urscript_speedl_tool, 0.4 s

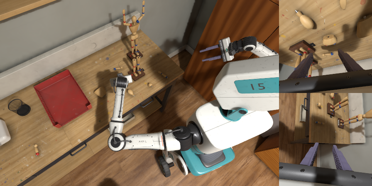R 434 815 711, -65 71 29, -36 -61 71, 50. L -108 944 610, -11 78 62, -97 6 -23, 88. Base. Camera 1040, 2 88 47, 100 -2 0

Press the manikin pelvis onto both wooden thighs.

speedl(in_tool([0.000, 0.000, 0.000, 0.00, 0.00, 0.00]), a=5) # right
rq_move(156) # right
speedl(in_tool([0.041, 0.042, 0.069, -0.25, 0.19, -0.16]), a=5) # left
rq_move(80) # left
set_base([0.000, 0.000, 0.000])
